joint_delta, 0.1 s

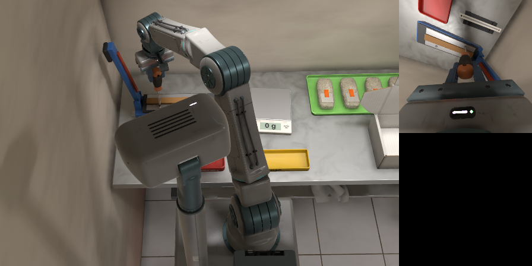R joints -16 32 20 86 -10 60 10, 552 285 1098, 4 5 -100, -47 88 3, 31. Torso joints 589. Base. Camera -448 110 2315, 54 2 -84, 0 -100 -3

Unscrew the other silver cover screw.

R561516590495449514228491 T499 B500500500
